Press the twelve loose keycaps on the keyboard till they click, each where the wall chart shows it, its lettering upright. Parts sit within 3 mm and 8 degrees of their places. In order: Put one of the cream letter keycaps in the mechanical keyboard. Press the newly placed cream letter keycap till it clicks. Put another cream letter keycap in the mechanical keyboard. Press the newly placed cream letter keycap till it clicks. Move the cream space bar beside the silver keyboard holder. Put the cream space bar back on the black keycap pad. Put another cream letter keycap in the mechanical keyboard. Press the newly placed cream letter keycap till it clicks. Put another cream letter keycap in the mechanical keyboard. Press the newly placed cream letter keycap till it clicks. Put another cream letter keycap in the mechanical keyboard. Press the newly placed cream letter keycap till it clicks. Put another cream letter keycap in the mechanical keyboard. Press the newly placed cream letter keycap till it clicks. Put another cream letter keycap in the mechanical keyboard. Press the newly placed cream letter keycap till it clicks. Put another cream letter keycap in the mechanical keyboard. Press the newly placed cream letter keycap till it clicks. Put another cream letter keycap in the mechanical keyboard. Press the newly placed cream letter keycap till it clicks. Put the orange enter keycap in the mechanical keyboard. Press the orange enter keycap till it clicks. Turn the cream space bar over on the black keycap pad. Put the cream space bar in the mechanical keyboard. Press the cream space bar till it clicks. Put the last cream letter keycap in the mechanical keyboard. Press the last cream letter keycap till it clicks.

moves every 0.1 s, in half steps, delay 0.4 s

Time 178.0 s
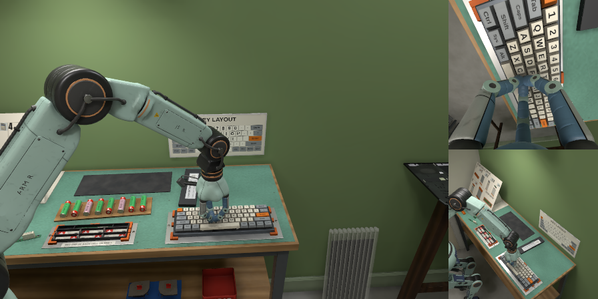C530 R492663440501600500565499576000t500493646i506503646m494504646e432553400

R495450496514498474500t500475499
R495448496513498472500
R491448494513496472500i505503500
R487450492515496473500
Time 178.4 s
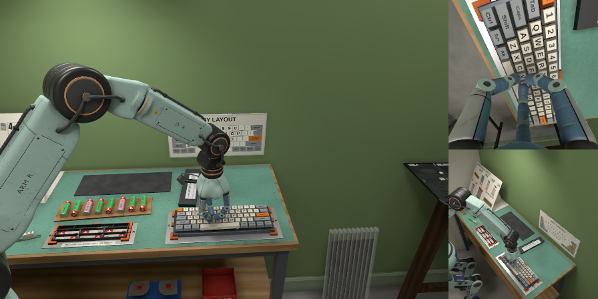C530 R492660440503600501565497576021t500480647i515509647m485509647e429550399

R485450488515496473500t500499500i501500500
R481452486515496473500
R479454483515496473500
R478458481514496474500
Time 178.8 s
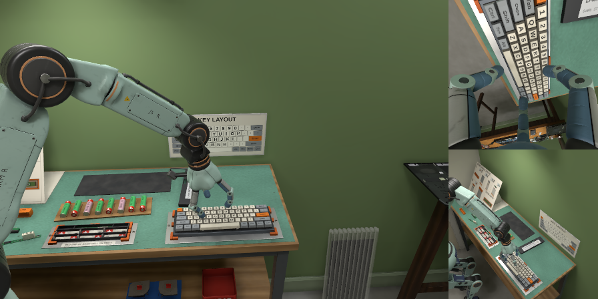C530 R491648440523597512560476576073t500456646i538523647m461523647e417540392

R475462481514494474500
R475468481513496477500
R482476483510498483500
R487482487507498488500
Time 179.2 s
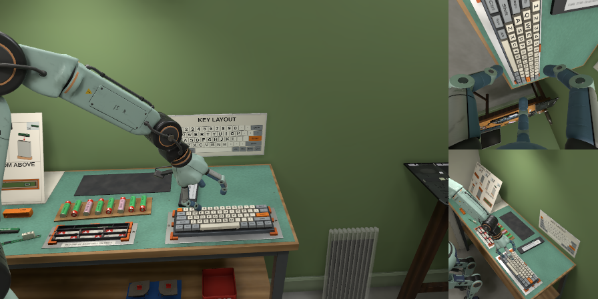C530 R488637437542588524551455574075t500455646i539523647m461523647e404532382

R493490493503498493500
R499498498
hold
hold
